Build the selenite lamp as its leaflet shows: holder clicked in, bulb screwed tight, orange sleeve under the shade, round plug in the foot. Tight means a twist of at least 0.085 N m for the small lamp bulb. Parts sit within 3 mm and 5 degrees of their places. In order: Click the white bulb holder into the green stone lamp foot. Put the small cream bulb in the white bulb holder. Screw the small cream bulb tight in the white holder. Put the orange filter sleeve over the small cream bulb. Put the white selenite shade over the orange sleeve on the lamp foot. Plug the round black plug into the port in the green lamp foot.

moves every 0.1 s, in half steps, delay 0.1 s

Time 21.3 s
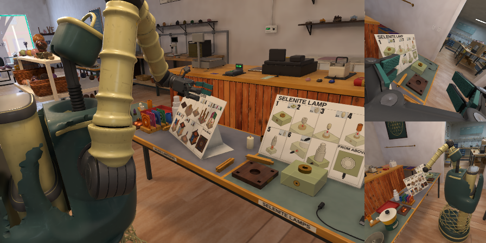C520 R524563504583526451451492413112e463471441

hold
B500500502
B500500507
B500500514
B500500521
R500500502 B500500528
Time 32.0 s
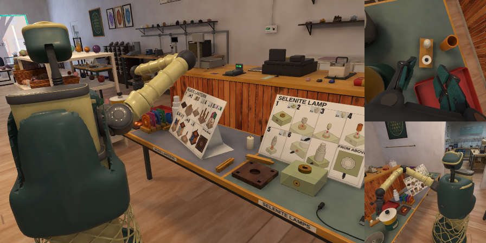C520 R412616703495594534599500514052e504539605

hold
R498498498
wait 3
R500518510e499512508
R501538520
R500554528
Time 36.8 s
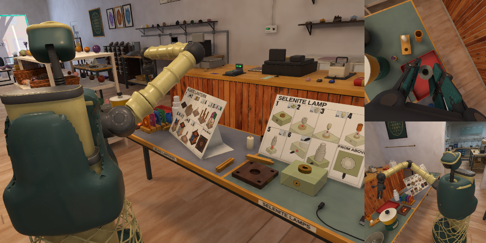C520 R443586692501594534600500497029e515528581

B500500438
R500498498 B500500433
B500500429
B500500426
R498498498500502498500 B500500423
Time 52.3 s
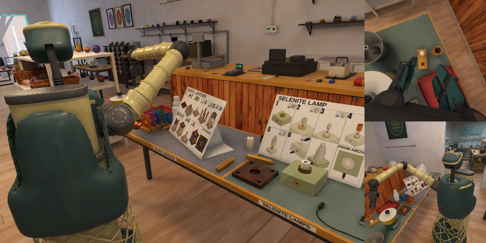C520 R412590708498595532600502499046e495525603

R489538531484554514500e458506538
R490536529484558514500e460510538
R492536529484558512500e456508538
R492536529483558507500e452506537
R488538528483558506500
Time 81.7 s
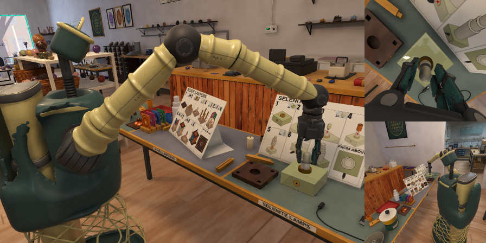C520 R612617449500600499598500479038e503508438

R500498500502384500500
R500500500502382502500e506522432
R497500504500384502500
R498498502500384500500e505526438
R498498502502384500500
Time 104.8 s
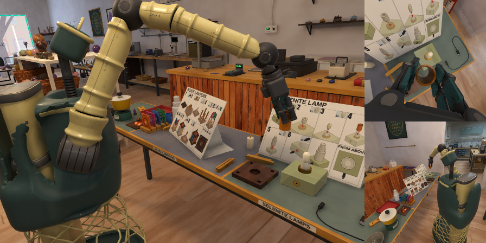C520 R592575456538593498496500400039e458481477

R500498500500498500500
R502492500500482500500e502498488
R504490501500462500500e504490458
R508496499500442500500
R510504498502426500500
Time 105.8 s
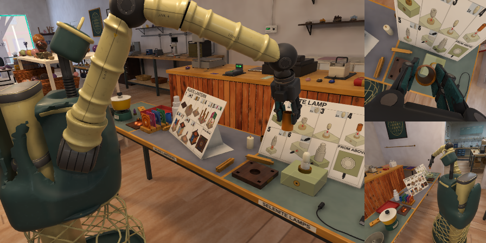C520 R594577456524593528577499436039e468480436

R507508495502402500500
R507508497502402500500
R504508499500402502500
R504508501500402502500
R506508499500402502500
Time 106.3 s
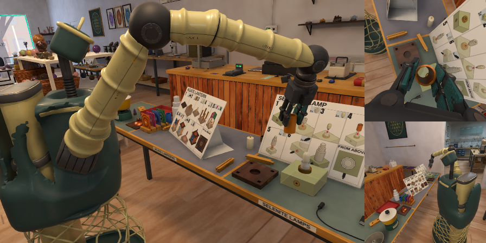C520 R596579455492593536597499523039e485496414

R506510499500402502500
R506510499500402500500
R504508499500402500500e549546524
R504506501500400500500e542540531
R506508501498400500500
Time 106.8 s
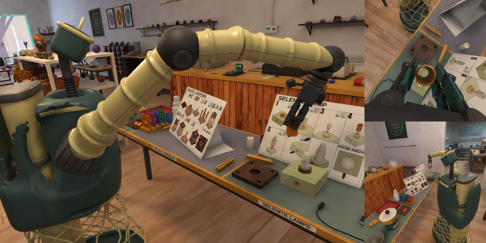C520 R598581454467593516541499591039e501511416

R506510501498402500500
R506508499498402500500
R506508499498400500500e504500515
R508506499498400500500e496492501
R508506499500402500500e489486492
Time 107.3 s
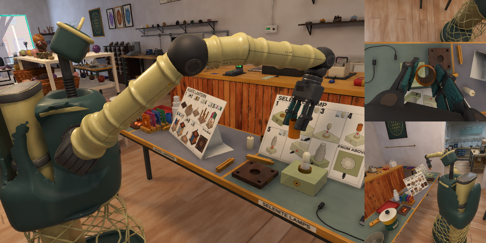C520 R600584453467593482451499587039e506515423

R508506499500402500500e482482483
R508508499500402498500e476480470
R508508499500402498500e474480458
R508508499500402500500e474486445
R508508499502400500500e473492435
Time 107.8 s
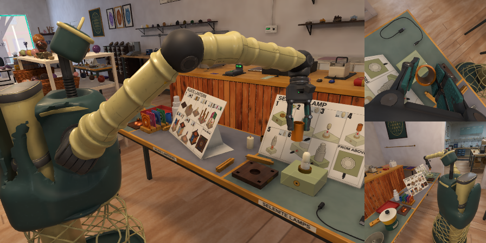C520 R602586452495593463401500513039e501511417

R508510501502400500500e473498425
R508510501502402500500e476510416
R508512501502402500500e477520410
R506514499502404500500e480530406
R504514499502404500500e484540405
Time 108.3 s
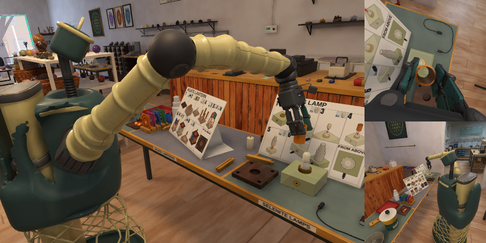C520 R605589452526593473430499428039e495512397

R502514500502414500500e489546413
R502516502502426500500e493548428
R502518502502446500500e498542449
R502520502502464500500
R500514500500482500500
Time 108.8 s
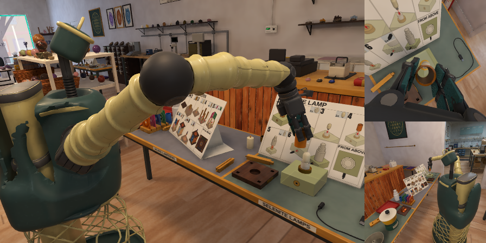C520 R606594453537593498496499400039e493523378

hold
hold
hold
R515500494
R530504488
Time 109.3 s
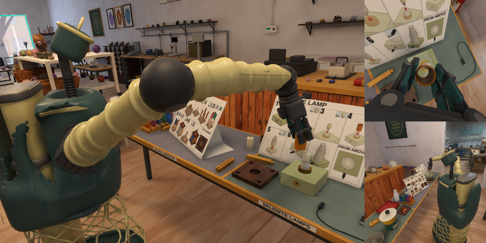C520 R606596452537593501504499400039e493525376

R528516492
R517528494
R507540497
R502546500
R500542502e507518493
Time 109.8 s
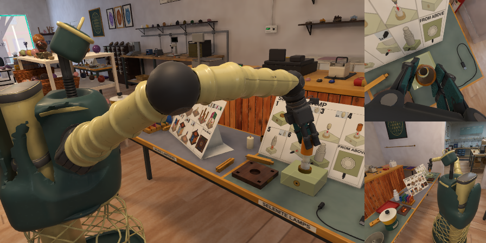C520 R611601450537593501504499400039e496527377

R498528502e505516493
R498514500e503506496
hold
hold
hold
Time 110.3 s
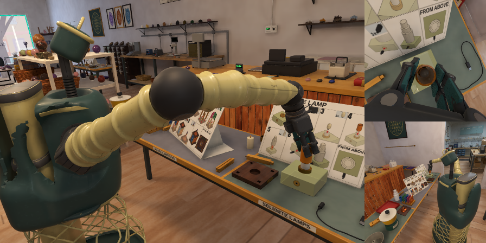C520 R611608450537593501504499400039e498530377

hold
R498498500
hold
R498496500
hold
hold
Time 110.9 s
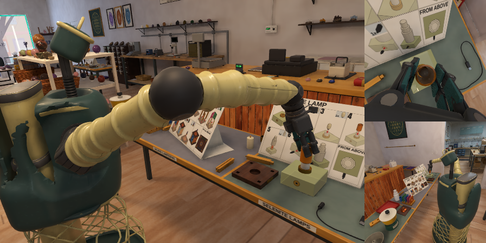C520 R611608450537593501504499400039e497530377

hold
R500502500
R500504500
R500506500
R500508502
R500508502
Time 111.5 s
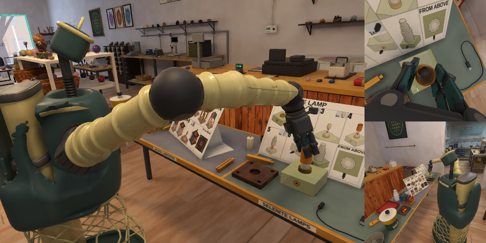C520 R611609450537593501504499400039e498530377

R500508502
R500508502
R500510502
R498510500
R498508500
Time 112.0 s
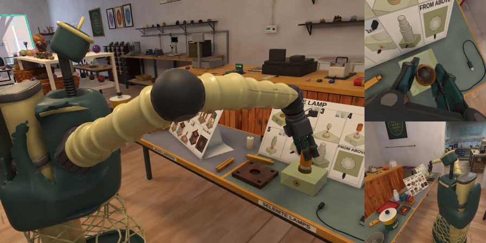C520 R612612450537593501504499400039e498531377

R500508502500498498500
R499510504
R498510502500500500500
R500508502
R500510502
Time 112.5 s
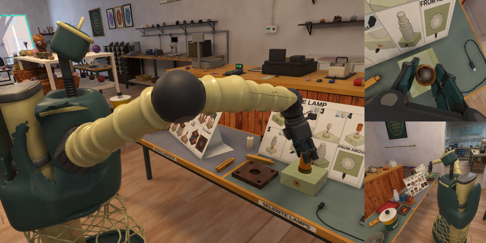C520 R611615450537593501504499400039e499532377

R500510502
R500514502
R500500500
hold
hold
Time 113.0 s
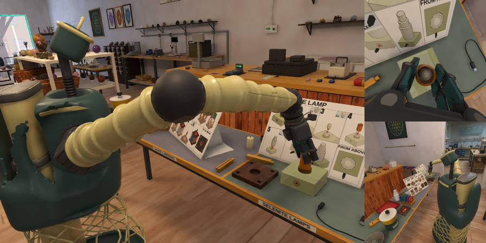C520 R611615450537593501504499400039e499532377

hold
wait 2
R500500500500500500521
hold
hold
R498498502
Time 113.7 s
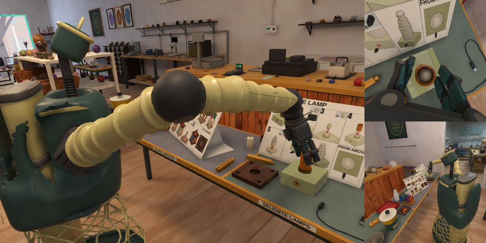C520 R612615450537593501504499400060e499532377

R498484502
R500458502
R495436509500498500504
R485422520500496502500e486476502
R470426538500494502500e487474508
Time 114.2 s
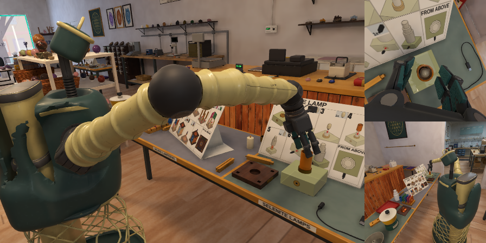C520 R611606451537593502506499400063e497529377

R455436560500492502500e486468514
R444448576498492502500e489466521
R441448584500490502500
R441452582500488502500
R441452580500486502500
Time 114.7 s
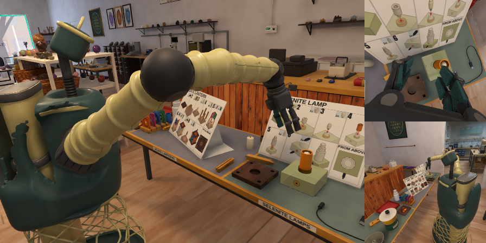C520 R597590469536593504514499401064e493520381

R439452582500486502500e492472527
R439452584500486502500e494476527
R439454584502486502500
R441456582502484502500
R439460584500484502500
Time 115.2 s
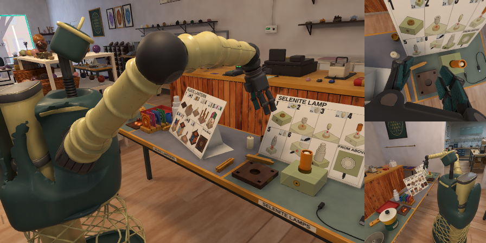C520 R581577491534594509526499404064e490512388

R438462586500482502500e499476536
R438464586502482502500e501480535
R439466584502482502500e498480538
R437468585500482500500e498480542
R434470589500482500500e499480544
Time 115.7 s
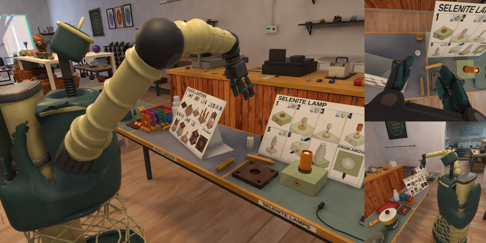C520 R564567513531594514542499409064e489504399

R436472589500482502500e501480547
R436476587500482502500
R436480587502482500500
R436482589502480500500
R434484589500480500500e504490555
